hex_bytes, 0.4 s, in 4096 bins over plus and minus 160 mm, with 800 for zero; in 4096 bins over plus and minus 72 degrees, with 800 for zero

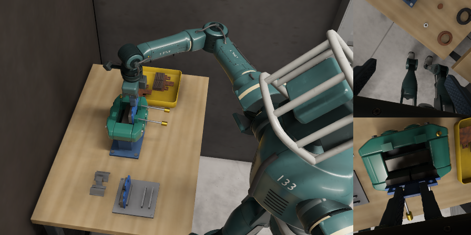R -109 1017 965, 1 100 9, 13 -9 99, 26. L 52 917 291, 0 100 0, -28 0 96, 110. Base. Camera 1243, 3 75 66, 100 -4 0

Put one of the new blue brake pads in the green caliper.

8087E18958148007F4FFF800800800800800800000800800800
